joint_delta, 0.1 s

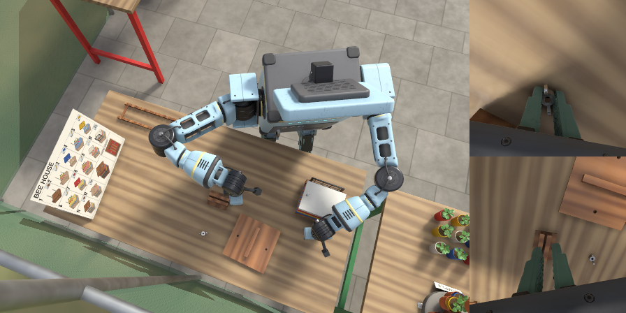R joints 120 70 -96 130 -83 91 -31, 359 -306 220, 0 0 -100, 100 0 0, 13. L joints 99 7 -108 69 -91 68 60, 523 21 14, 0 -1 -100, -6 -100 1, 16. Torso joints 472. Base. Camera 659 -291 1540, -34 -1 -94, 7 100 -3

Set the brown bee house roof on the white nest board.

L506503503507502505502484 B500500500
